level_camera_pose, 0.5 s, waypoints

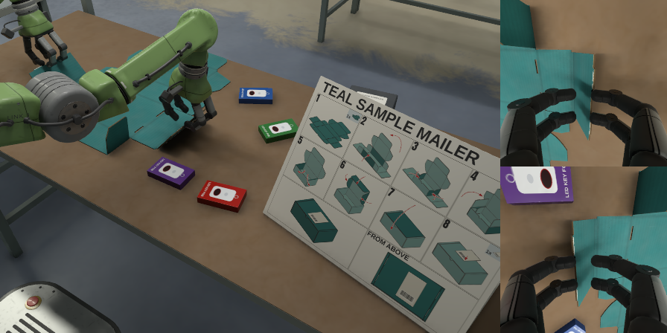R -152 655 893, -19 97 13, -82 -23 53, 19, tips 18 -17 129, 18 18 131, -18 18 131, -18 -16 129. L -553 654 1153, 20 97 -12, -82 23 53, 18, tips 18 17 129, 18 -18 131, -18 -18 131, -18 17 129. Base. Camera 1494, 0 67 74, 100 0 0
R462664473481597513418477553019t500500500i500500500m500500500r500500500 L362663538520597488418523553018t500500500i500500500m500500500r500500500 B500500500

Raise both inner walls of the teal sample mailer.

R453660479480597513419476553016t500503501r500500502 L371660533520597487418524553016t500499502m500501500r500499502
